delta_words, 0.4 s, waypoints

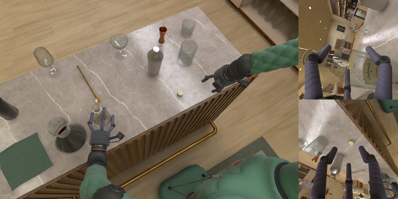R 317 820 469, -18 95 25, 27 29 -92, 63. L -174 859 332, 2 0 100, 71 70 -1, 93. Camera 1047, 3 91 42, 100 -4 0

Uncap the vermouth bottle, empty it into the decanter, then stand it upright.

R right 0 tipaway 0 L down 12 tipaway 0 close 9
